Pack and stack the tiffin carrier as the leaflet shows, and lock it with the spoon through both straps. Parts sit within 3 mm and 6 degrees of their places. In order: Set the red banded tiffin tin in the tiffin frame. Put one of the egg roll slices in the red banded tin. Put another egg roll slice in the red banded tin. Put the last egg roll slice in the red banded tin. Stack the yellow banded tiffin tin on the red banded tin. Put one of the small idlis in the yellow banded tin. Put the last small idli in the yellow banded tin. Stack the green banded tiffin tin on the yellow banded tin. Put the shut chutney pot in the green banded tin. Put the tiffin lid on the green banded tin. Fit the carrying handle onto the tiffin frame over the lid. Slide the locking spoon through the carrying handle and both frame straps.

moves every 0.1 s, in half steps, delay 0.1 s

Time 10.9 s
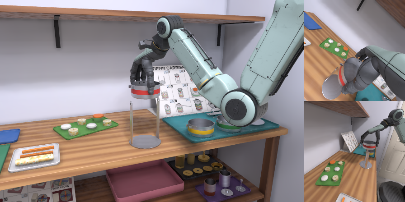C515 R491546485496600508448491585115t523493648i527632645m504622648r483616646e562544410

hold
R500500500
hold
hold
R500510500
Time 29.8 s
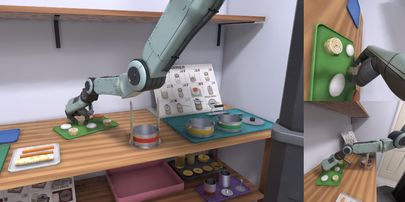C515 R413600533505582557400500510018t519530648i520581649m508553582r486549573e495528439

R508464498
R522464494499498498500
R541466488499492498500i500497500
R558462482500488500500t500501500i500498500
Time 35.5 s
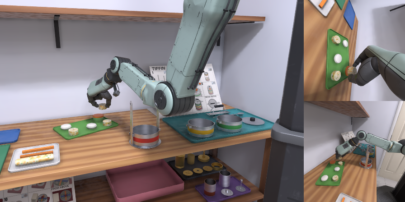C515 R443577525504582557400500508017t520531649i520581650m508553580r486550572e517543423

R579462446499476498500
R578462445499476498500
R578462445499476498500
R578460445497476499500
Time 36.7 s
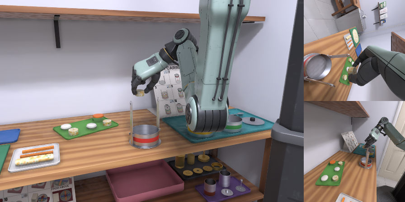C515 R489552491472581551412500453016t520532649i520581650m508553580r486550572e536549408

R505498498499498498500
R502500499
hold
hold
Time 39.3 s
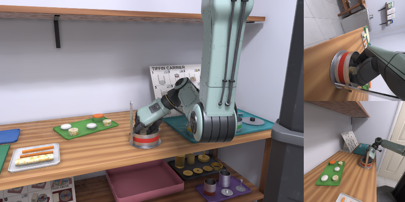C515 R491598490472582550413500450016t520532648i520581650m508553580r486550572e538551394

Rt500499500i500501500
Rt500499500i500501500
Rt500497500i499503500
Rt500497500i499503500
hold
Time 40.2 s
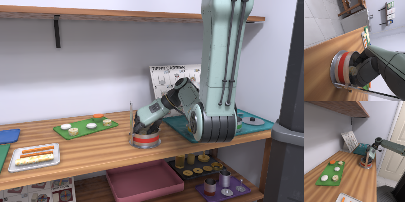C515 R491597490472582550413500450023t520527648i519586650m508553583r487549576e538551394

hold
Rm500500502r500500502
Rm500500502
hold
R500496500m500500502
R500476500m500499502
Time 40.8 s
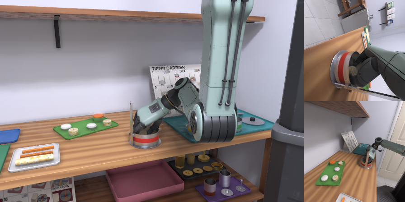C515 R491598490472582550413500450024t520527648i519586650m508553588r487548580e538551394

R500452500
R500424500
R500406500
R500398500
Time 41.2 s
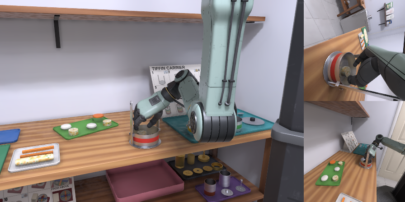C515 R491587490472582550413501450024t520527648i519586650m508552589r487548580e537551395

R499396503
R494400507496506502500
R490408511495514502500
R486434513495520502500
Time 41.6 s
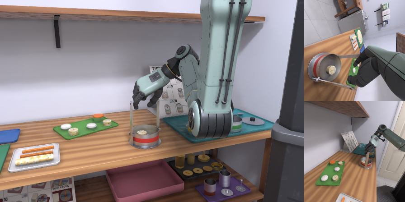C515 R491565490473582550412500452024t520527648i519586650m508552590r487548580e537550402

R483462512493522503500
R484478514493520503500
R486486513495518504500
R488492512495520504500
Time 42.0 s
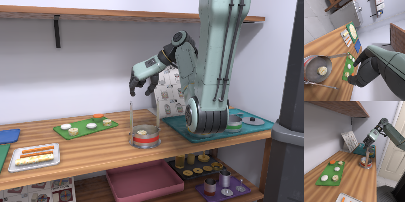C515 R488554493479584549406496467024t520527648i519586650m508552590r487548580e536549407

R485496511495522504500
R482500515495524504500
R480502518494526505500
R474506525493530508500
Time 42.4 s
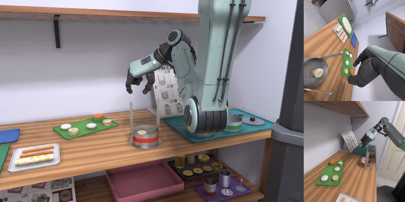C515 R485553496485586549402492483024t520527648i519586650m508552590r487548580e535549406

R468512532493532508500
R466518537493532508500
R462524542493534508500
R454534549493534510500
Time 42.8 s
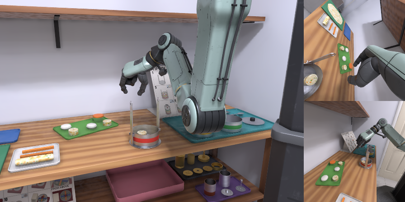C515 R479556503492589546401487508024t520527648i519586650m508552590r487548580e534549407

R449540556493532510500
R450542554493532510500
R454542549493532508500
R460538542493534508500
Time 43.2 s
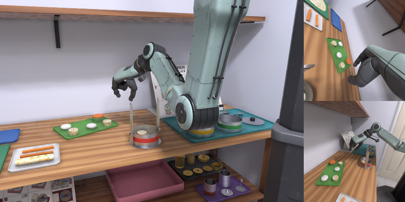C515 R468564514497591541408482534024t520527648i519586650m508552590r487548580e530548411

R466532536493534508500
R470526527494534507500
R475524522494534505500
R479522521494534505500
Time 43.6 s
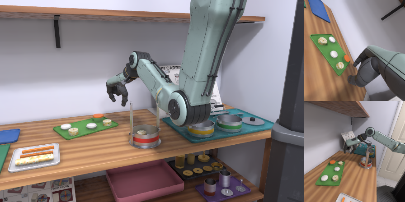C515 R461572522502594535421481558024t520527648i519586650m508552590r487548580e525547415

R481520520494534505500
R482516517494534505500
R484516514494534505500
R486516513495534504500
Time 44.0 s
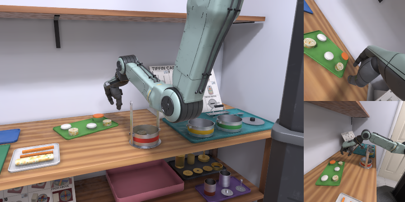C515 R456577526507596528440482578024t520527648i519586650m508552590r487548580e520545419

R488516512494532505500
R487512510494532507500
R489512509494534507500
R489514509494534507500
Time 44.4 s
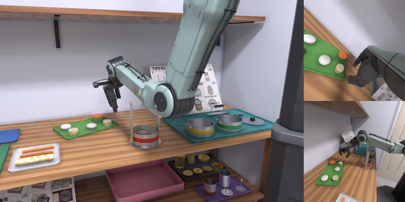C515 R454580529509597521462484591024t520527648i519586650m508552590r487548580e515543422

R489514509494534507500
R489512509494534507500
R489512509494534507500
R489512509496534506500
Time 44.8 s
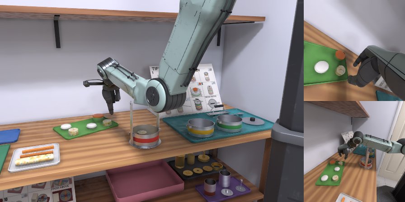C515 R451583530508599514489487599024t520527648i519586650m508552590r487548580e509540427

R490514507497534508500
R490514507497532508500
R493512508499528507500
R494508505498520505500
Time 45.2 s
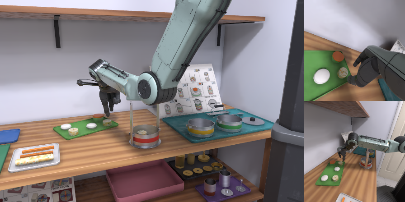C515 R449587532505599509515490598024t520527648i519586650m508552590r487548580e502535431

R496506502499512503500
R496502502501506502500
R498502501
R500502500
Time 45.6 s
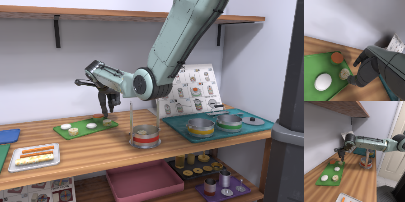C515 R448588533503600509526491596024t520527648i519586650m508552590r487548580e500533433

hold
hold
hold
R499516498498502501500t500498500i500502499
R499534498
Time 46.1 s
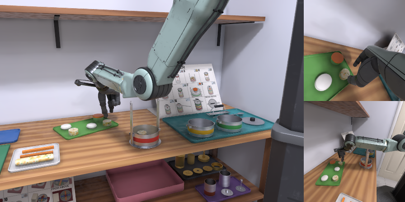C515 R448589533502600508526491596024t520527648i519586650m508552590r487548580e500533433

R500540500i500501500
R500538500
R500530500
R500520500
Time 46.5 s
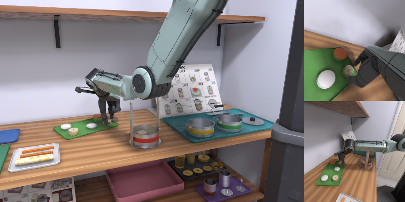C515 R448597533502600507527492596026t520525648i519588650m508552590r487548580e499532434

R500510500
hold
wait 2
Rt500503500i500496500
Rt500505500i501494500
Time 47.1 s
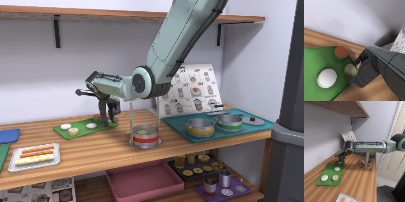C515 R448599533502600508527492596026t520525648i519588650m508552590r487548580e499532434

hold
Rt500504500i501494500
Rt500499500i500499500
Rt500502500i500496499m500500499r500500498
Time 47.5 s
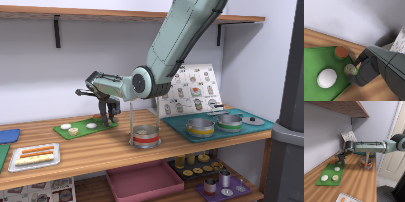C515 R448599533502600508527492596019t520529649i520582650m508552590r487548580e499532434

Rm500500496r500500496
Rt500505499i500496499
Rm500500496r500500496
Rm500500497r500501497
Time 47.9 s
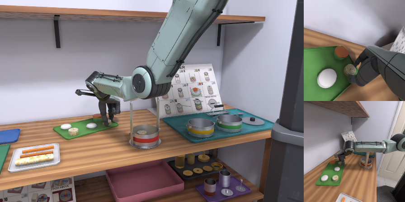C515 R448599533502600508527492596019t520529649i520581650m508553586r487549577e499532434

Rm500500497
R500488500500498500500
R500470500500496500500
R503458501500488500500
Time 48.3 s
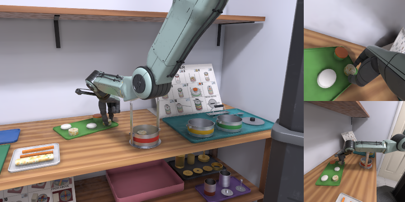C515 R447597533502600508526492596018t519530648i520581650m508553583r487550574e499532434

R507456501500474500500
R510460502500468500500
R511462504500468500500i501496499m500500499r500500499
R508468503500470500500t501504499i501495499
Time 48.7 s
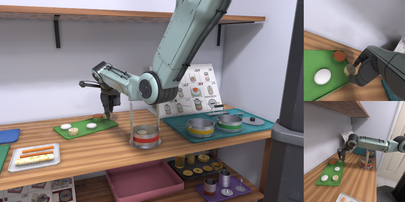C515 R449588533501600508507492599018t519530648i520581650m508552583r487550574e504536431

R509476500500474500500m500500498r500500498
R509476496500476500500
R514472492500474500500r500501499
R521470484500470500500
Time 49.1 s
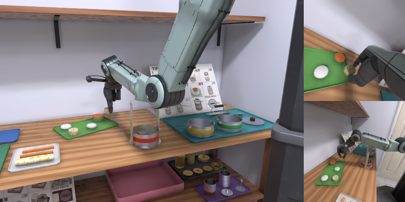C515 R451582533499600508486492599017t520530648i521580650m508553581r487550572e509538430

R527466477501468502500
R533464467498466501500
R539462460498466501500
R542460452498466501500
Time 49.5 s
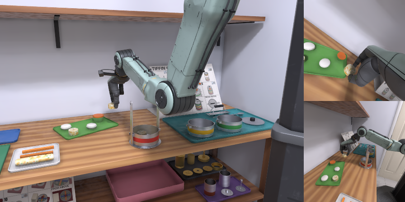C515 R456575528497600508465491593017t520530648i521580650m508553581r487550572e516542426

R547460443498466501500
R552460436497466499500
R554462431497466499500
R552462432497466499500
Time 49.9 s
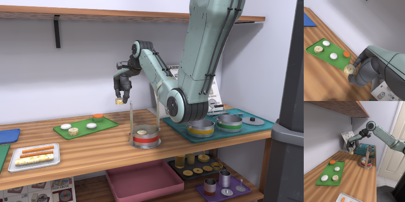C515 R468565514495600507439491579017t520531648i521580650m508552581r487550572e525546418

R552464432497466499500
R554466431497466499500
R555468429497466499500
R552470430497466499500
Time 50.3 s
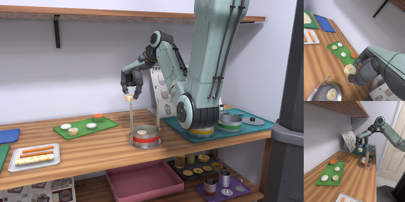C515 R480557498493600507421491560016t520531648i521580650m508552581r487550572e531548411

R547472434497468499500
R538480448496474500500
R526488466495484498500
R515494480497492497500
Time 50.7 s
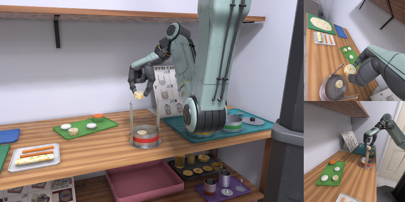C515 R488552486492599506410490543016t520531648i521579650m508552581r487550572e535549407

R507496490497496499500
R503498497
R502500499497498499500
hold
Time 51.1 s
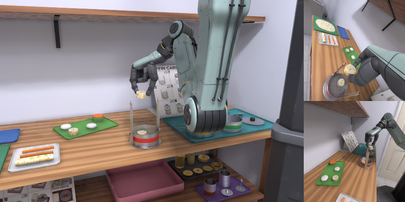C515 R491550483492600504408491539016t520531648i521579650m508552581r487550572e535549407

hold
R502522499
R503548497
R501574497
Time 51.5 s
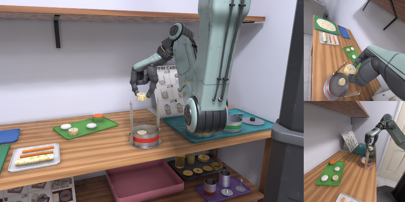C515 R491554483493600503408492539016t520531648i521579650m508552581r487550572e535549406

R500592500
R500602500
R502600499
R502586499
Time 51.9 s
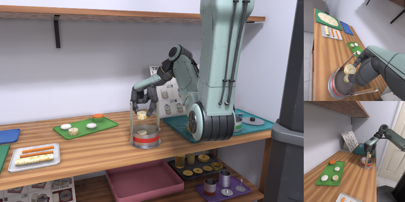C515 R491572483493600503408492539016t520531648i521579650m508552581r487550572e537551396

R500568500
R499556498
R500548500
R500540500
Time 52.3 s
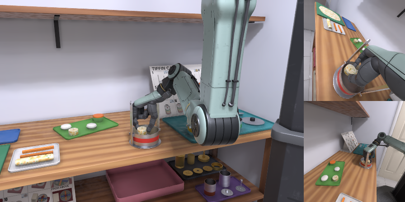C515 R491590483492600503408492539016t520531648i521579650m508552581r487550572e538551391

R502534499
R502526499
R500516500
R500508500
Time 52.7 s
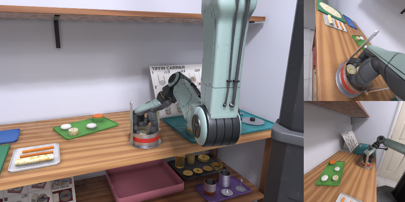C515 R491596483492600503408492539016t520531648i521579650m508552581r487550572e538551390

hold
hold
Rt500503500i500498500
Rt500501500i500499500
Rt500499500i500501500
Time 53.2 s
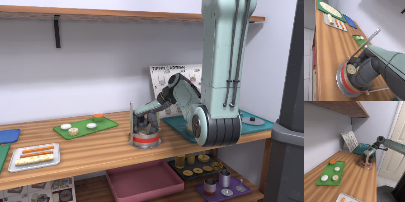C515 R491597483493600503408492539017t520531648i521580650m508552581r487550572e538551389

hold
Rt500499500i500501500
Rt500499500i500501500
Rt500498500i500502500
hold
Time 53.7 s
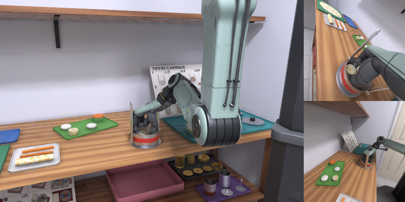C515 R491597483493600503408492539019t520529648i521581650m508552581r487550572e538551389

hold
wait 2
Ri499501500m500500503r500499502
Ri499502500m500500506r500498505
Ri499502500m500500507r500499506
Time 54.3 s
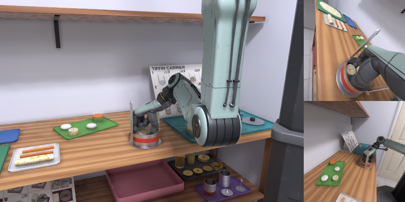C515 R491597483493600503408492539021t520527648i521583650m508552581r487550572e538551389

Rm500500503r500499505
R500496500m499500502
R500478500
R500454500t500499500m500500502
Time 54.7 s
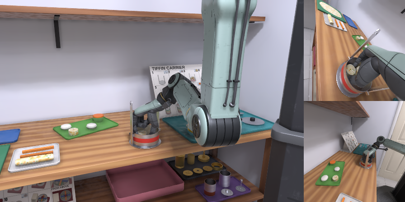C515 R491597483493600503408492539022t520527648i520585650m508552587r487549578e538551389

R499428498t500499501r500500501
R499412498
R500416500
R499432503m500500501
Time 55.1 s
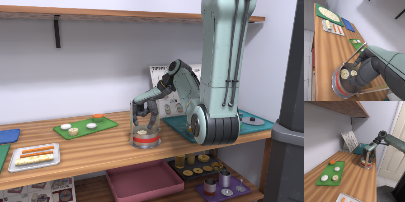C515 R491582483493600504408492539023t519526649i520585650m508552588r487548579e538551392

R489456509503498501500
R476480515505496502500
R454496530512492501500i500501500
R432506544519488502500
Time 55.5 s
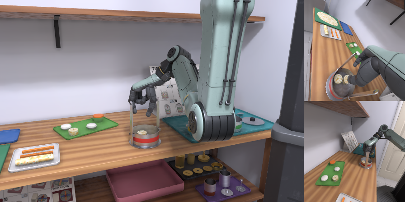C515 R489572484492600505408491538023t519526649i520585650m508552589r487548579e537550397

R420510550521486503500
R414514548522484505500
R410516539521482503500
R405518528521482502500
